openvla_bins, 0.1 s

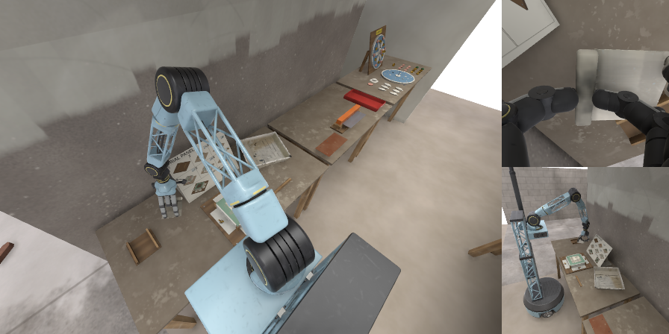R -438 182 1078, -4 69 73, 17 72 -67, 14, tips 0 -20 158, 30 95 176, 0 18 161, -30 95 176. Base. Head -43 50. Camera 1081, 0 -64 -77

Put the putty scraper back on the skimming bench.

108 133 136 127 120 119 1 128 128 128 128 128 128 128 128 128 128 128 128 128 128 128 128 128
